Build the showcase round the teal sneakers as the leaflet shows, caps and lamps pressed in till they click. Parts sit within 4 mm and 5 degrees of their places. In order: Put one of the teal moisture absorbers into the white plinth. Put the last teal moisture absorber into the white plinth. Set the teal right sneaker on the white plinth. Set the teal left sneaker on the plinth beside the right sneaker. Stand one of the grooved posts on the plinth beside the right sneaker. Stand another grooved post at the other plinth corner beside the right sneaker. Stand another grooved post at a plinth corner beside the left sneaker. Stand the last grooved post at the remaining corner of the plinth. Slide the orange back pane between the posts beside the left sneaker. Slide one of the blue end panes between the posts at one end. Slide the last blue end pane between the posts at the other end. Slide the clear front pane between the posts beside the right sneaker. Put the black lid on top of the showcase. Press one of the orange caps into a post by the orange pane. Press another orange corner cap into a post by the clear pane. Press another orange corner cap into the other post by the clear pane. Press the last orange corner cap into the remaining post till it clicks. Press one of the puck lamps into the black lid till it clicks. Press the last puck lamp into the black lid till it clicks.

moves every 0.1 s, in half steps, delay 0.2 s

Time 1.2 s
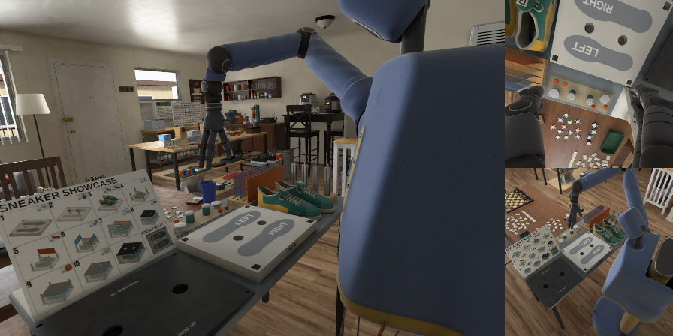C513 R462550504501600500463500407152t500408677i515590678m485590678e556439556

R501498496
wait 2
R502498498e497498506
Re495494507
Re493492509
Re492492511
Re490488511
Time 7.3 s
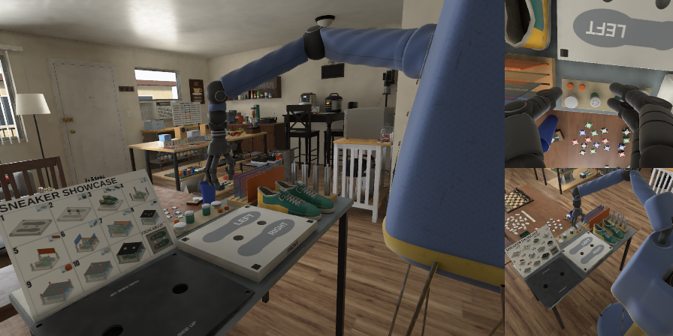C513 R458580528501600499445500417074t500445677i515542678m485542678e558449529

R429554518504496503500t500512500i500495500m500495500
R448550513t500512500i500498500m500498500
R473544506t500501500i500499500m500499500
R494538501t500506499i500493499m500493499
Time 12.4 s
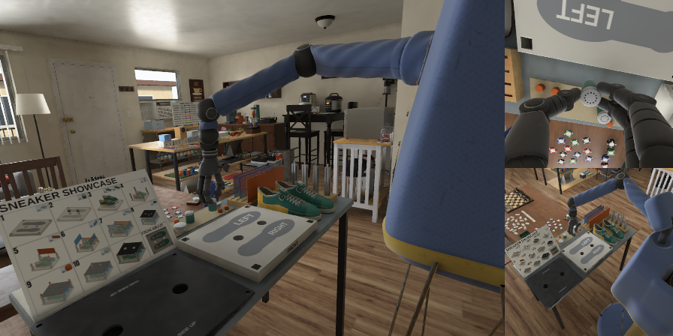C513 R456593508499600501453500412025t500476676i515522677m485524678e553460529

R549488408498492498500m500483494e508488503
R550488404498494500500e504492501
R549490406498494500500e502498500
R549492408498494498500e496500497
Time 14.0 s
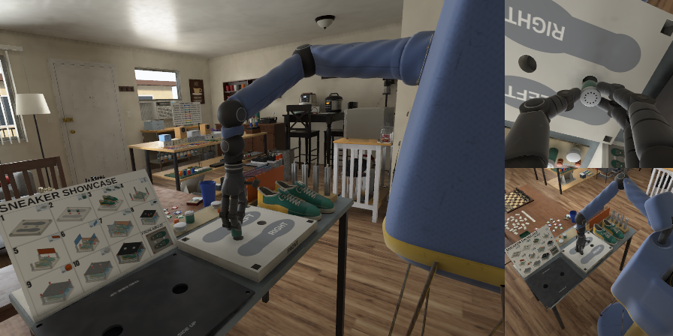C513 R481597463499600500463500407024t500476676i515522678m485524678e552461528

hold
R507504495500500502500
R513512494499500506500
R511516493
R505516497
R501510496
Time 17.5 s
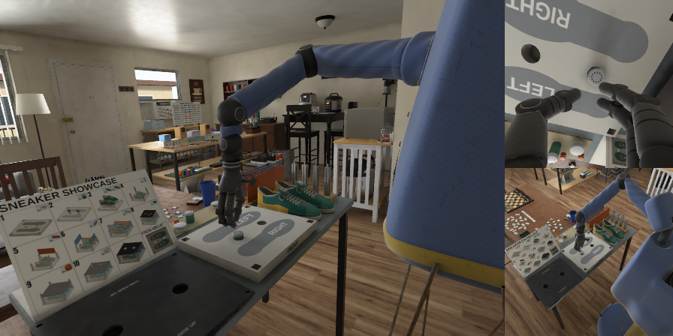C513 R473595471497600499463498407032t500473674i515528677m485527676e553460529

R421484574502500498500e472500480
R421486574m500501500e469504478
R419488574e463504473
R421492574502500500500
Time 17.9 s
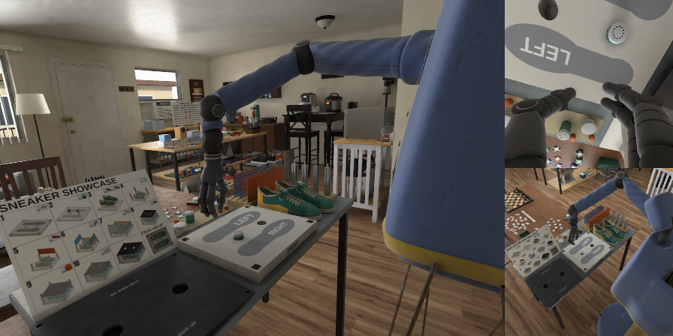C513 R456592487499600499463499407044t500466676i515533678m485533678e548458524

R419494574
R419500574
R426508567504500501500
R440516552e446534454
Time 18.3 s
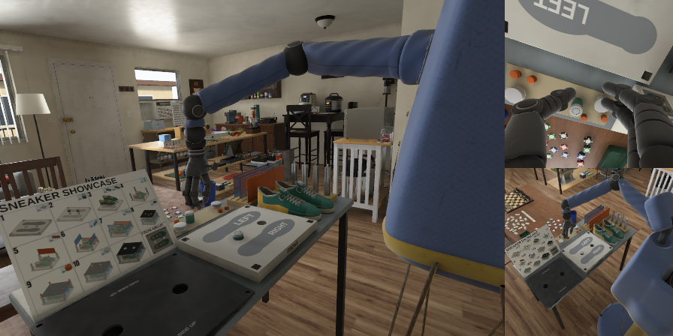C513 R439591504500600499463499407045t500466676i515533678m485533678e538461517

R463526531e459530464
R484534512
R498530502
R503514496
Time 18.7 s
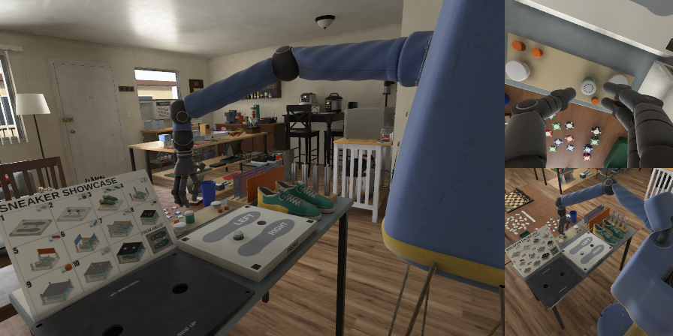C513 R428596514500600499463500407045t500466676i515533678m485533678e530466511

R501504496
R501500496
hold
hold
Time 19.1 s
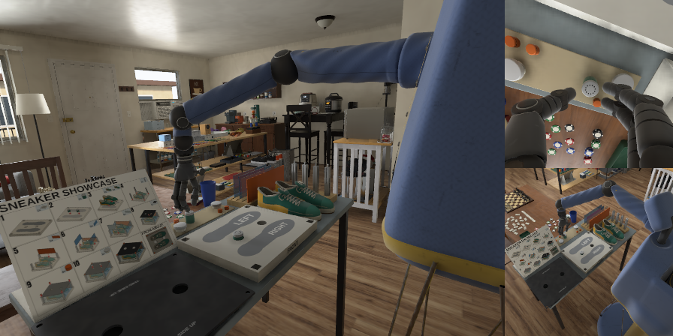C513 R428599514500600500463500407045t500466676i515533678m485533678e530468511

hold
hold
R501514496
R501530496
R501538496
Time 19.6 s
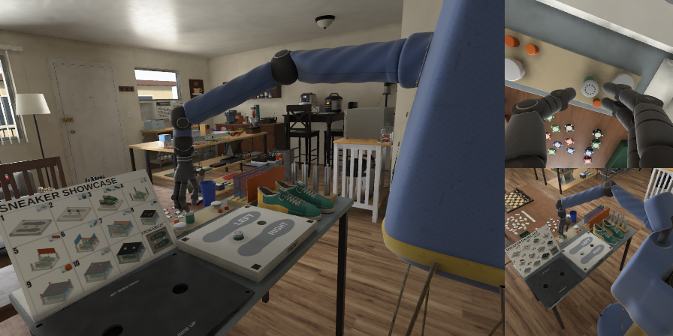C513 R428600514499600500463500407045t500466676i515533678m485533678e530469511

R498530498
R500516498
hold
hold
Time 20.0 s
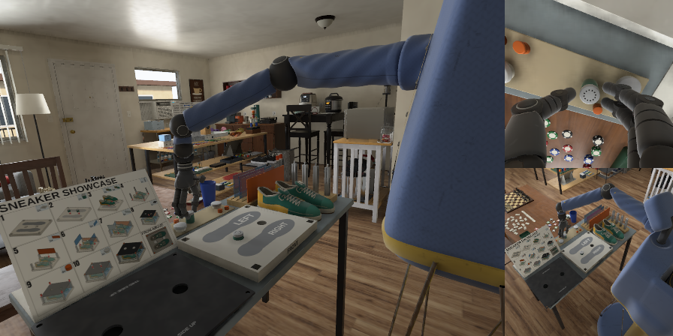C513 R428607514500600500463500407045t500466676i515533678m485533678e529474510

hold
Rt500503500i500495500m500496500
Rt500504500m500495500
Ri500494500m500495500
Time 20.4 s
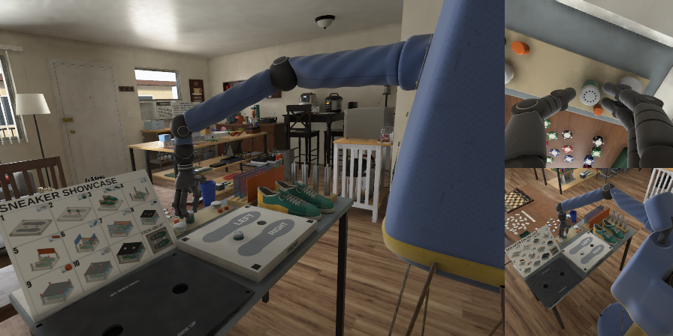C513 R428607514499600500463500407044t500466676i515532678m485533678e529473510

Rt500504501i500494500m500495500
Rt500504501i500494500m500495500
Rt500505500i500494500m500495500
Rt500506500i500494500m500495500
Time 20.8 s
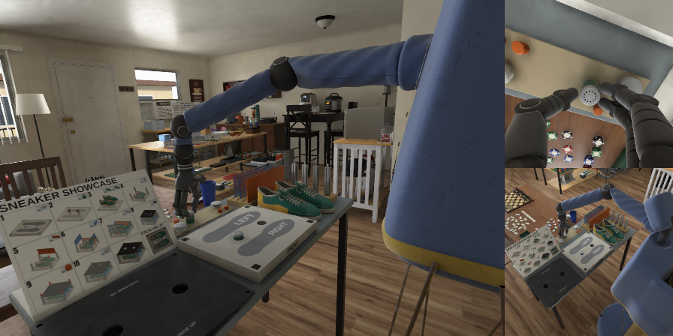C513 R428607514499600500463500407030t500472677i515524678m485526678e529473510

Rt500501500i500499500m500495500
Rm500495500
Rt500508497i500493497m500495498
Rt500516494i500487495m500491496
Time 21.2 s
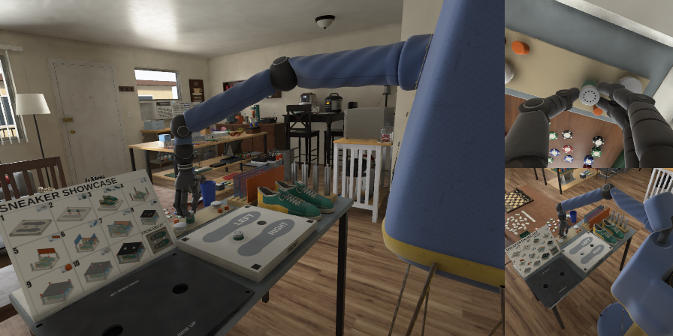C513 R428607514499600500463500407028t500473677i515523679m485523679e529473510

Rt500516494
R503494496i500488497m500491497
R505472497
R513450494
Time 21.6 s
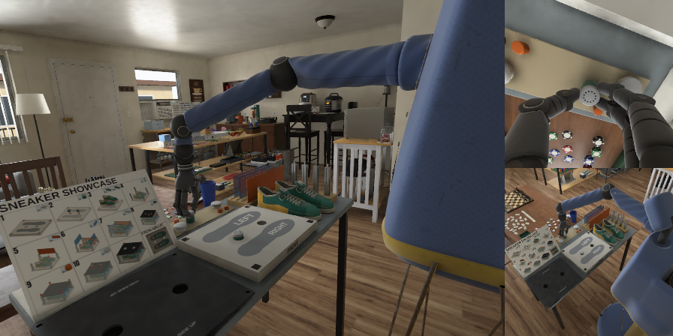C513 R428607514500600500463500407024t500475676i515522678m485522678e529473510

R543446484t500515495i500487496m500490497
R576454474t500514496i500488496m500491497e552458546
R599464469498500498500t500515495i500487496m500490497e569460556
R604470466t500516494i500486495m500488496e571470554
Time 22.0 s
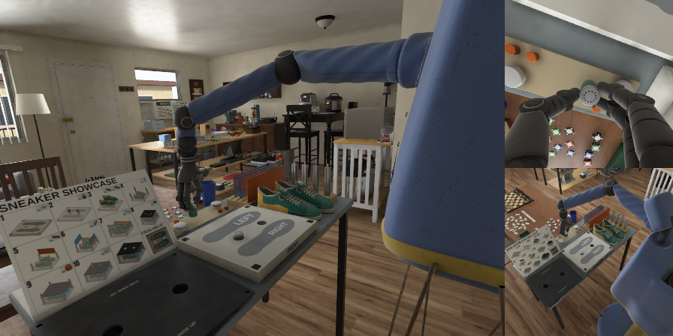C513 R439596510499600501463501407024t500475676i515522679m485522678e538465518

R606476462t500518493i500484494m500487495e574478552
R606478462t500519493i500483494m500486495e570480546
R608482462e571486544
R610484465e569486540
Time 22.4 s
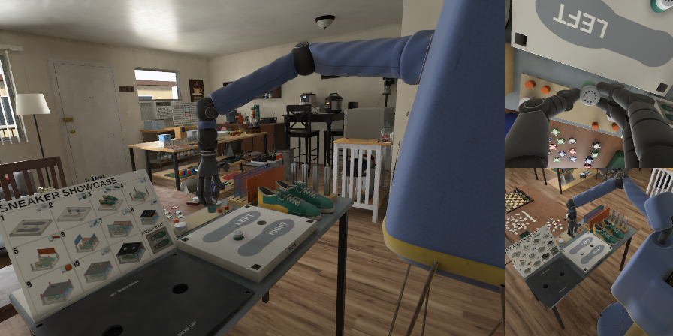C513 R459592504499600501463500407024t500475676i515522678m485522677e554457529

R610486465e571486538
R608488464
R608492462
R606500464e559502526
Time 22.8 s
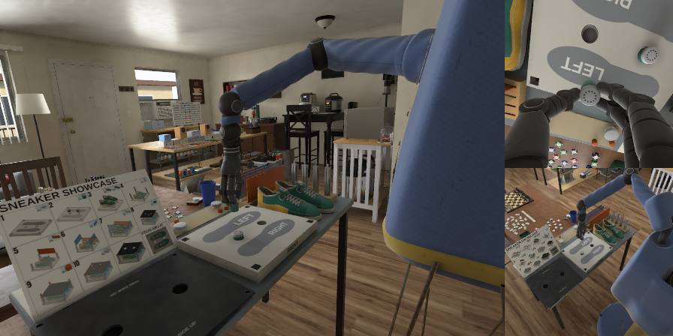C513 R482589497499600501463500407024t500475676i515522678m485522677e570454538

R591510468
R568520475
R538530485t500517494i500485495m500488496
R513534494t500513496i500488496m500491498
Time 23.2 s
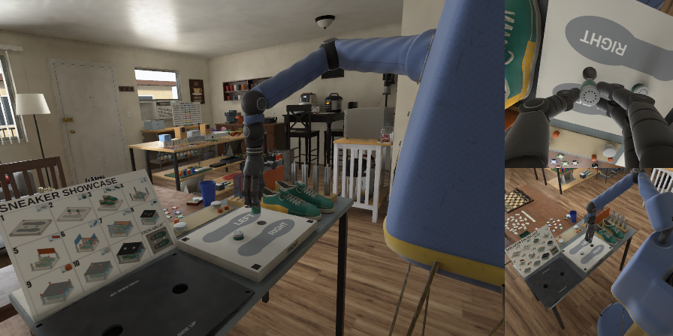C513 R501591491499600500463500407024t500475676i515522678m485522677e582455543

R503524496
R500508498500500498500m500491497
hold
R503498496
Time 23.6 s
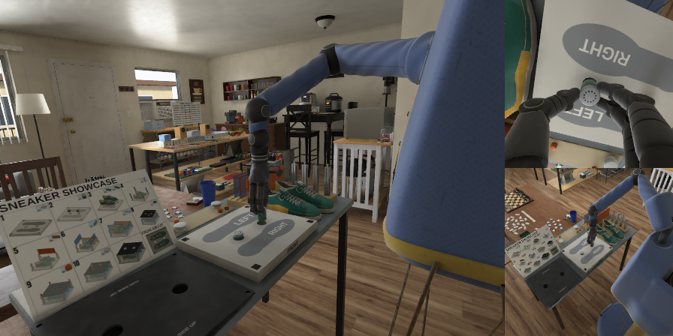C513 R503596490500600500463500407024t500475676i515522678m485522678e581458543

hold
hold
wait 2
R498508498498500502500
R498518498
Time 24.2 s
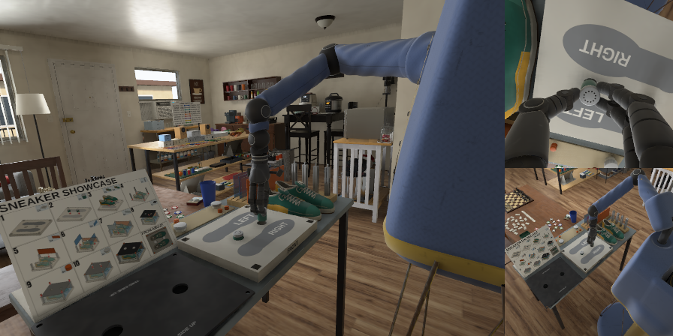C513 R503597490501600500463500407024t500475676i515522678m485522678e581458543

R500522498e498518502
R498516498e494512499
Re502506502
hold
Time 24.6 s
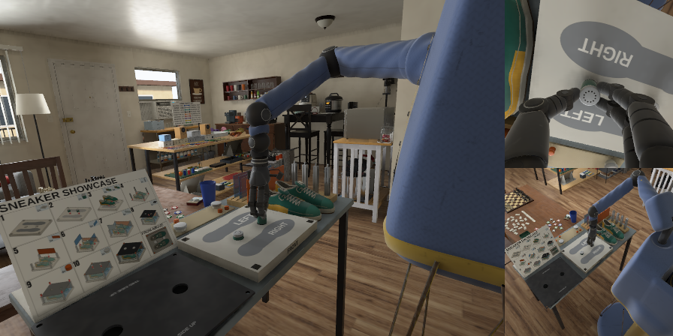C513 R503601490500600499463499407024t500475677i515522678m485522678e581461543

hold
R500498498
hold
hold
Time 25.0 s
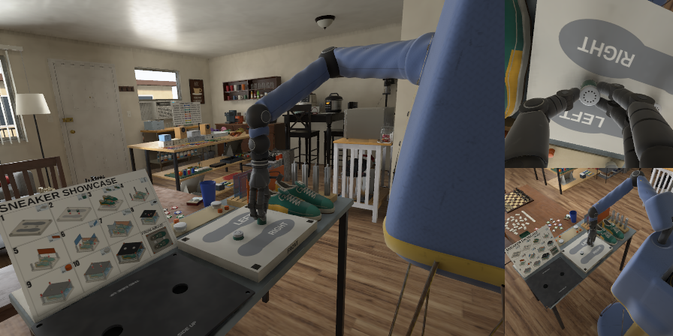C513 R503601490500600499463499407024t500475677i515522678m485522678e581461543

R501508496
R501518496
R500522498
R500518498
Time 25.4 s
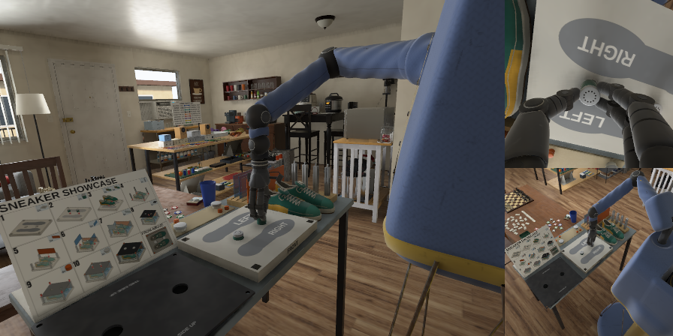C513 R503603490500600499463499407024t500475677i515522678m485522678e580463543

R501510496
hold
Rt500516494i500487495m500489496
Rt500518493i500486495m500488496
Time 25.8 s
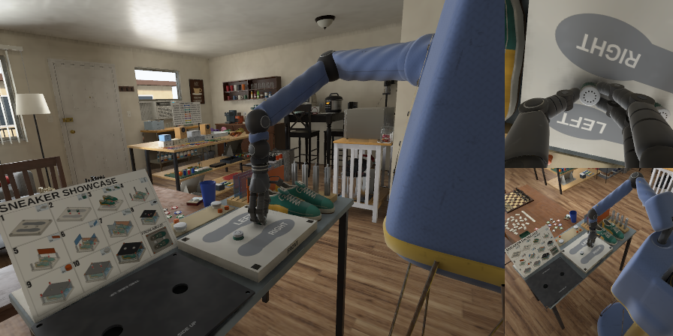C513 R502606490500600499463499407024t500475676i515522678m485522678e579465543

Rt500514495i500489496m500490497
Rt500505499i500496499m500497499
Rt500499500i500501500m500501500
Rt500497500i500502500m500502500
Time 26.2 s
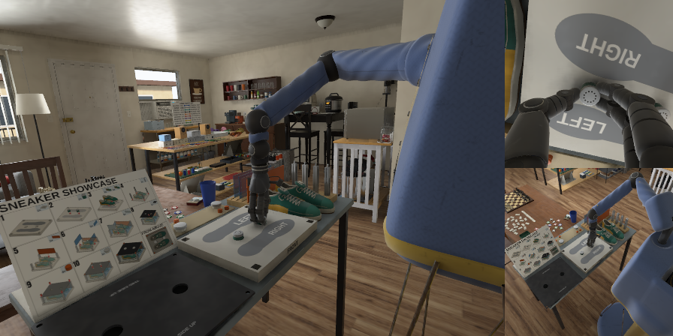C513 R502606490500600499463499407024t500475676i515522678m485522678e579465543

Rt500496500i500503500m500503500
Rt500495500i500504500m500504500
Rt500486501i500515500m500514500
Rt500475501i500526500m500525500
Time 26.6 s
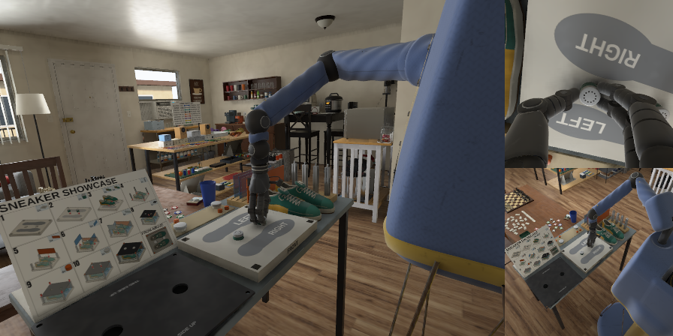C513 R502606490500600499463499407029t500473676i515524678m485525678e579465543

Rt500464499i500537499m500533499
Rt500457496i500542496m500541496
Rt500463495i500536495m500536495
Rt500492500i500525495m500526495
